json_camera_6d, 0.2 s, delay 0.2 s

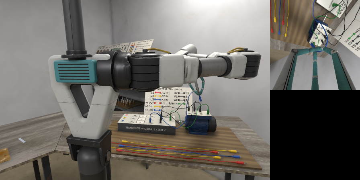R 419 24 1044, 37 84 39, 25 -50 83, 0, tips 0 -2 199, 4 3 201, -5 3 201. Base. Camera 1461, -3 -98 -21
{"arm": {"position": [0.419, 0.024, 1.044], "rotation": [-0.894, 0.215, 0.394, 0.247, -0.496, 0.832], "gripper": 0.000, "thumb": [0.000, -0.002, 0.199], "index": [0.004, 0.003, 0.201], "middle": [-0.005, 0.003, 0.201]}, "base": [0.000, 0.000, 0.000]}

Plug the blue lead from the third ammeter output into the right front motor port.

{"arm": {"position": [0.441, 0.044, 1.073], "rotation": [-0.793, -0.026, 0.609, 0.485, -0.631, 0.605], "gripper": 0.061, "thumb": [0.000, 0.029, 0.184], "index": [-0.035, -0.020, 0.176], "middle": [0.035, -0.020, 0.176]}, "base": [0.000, 0.000, 0.000]}
